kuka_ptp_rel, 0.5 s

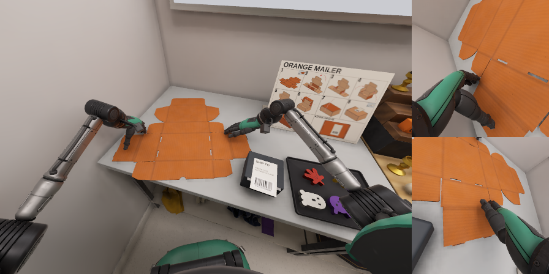R joints 31 41 -18 97 59 -81 -27, 513 -264 808, -12 -13 -98, 68 72 -17, 29, tips 55 104 75, 27 143 96, 5 153 102, -17 144 98, -39 121 88. L joints 42 30 -28 92 30 -81 -4, 586 220 822, -5 27 -96, -89 42 16, 96, tips 15 12 123, 21 -107 124, 4 -105 125, -13 -107 122, -28 -104 102. Torso joints 230. Base. Head -9 40. Camera 144 -14 1279, 66 -12 -74, -15 -99 2

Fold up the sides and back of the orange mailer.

R: PTP_REL {A1 -1.39, A2 -0.77, A3 -1.16, A4 4.12, A5 -1.92, A6 -0.10, A7 3.85}
R: GRIP(28.2)
R: SET_middle({middle_x -1.1, middle_y 0.4, middle_z -0.8})
L: PTP_REL {A1 -12.32, A2 9.70, A3 6.17, A4 15.28, A5 5.07, A6 -0.32, A7 0.43}
L: SET_middle({middle_x 0.7, middle_y -1.2, middle_z 0.7})
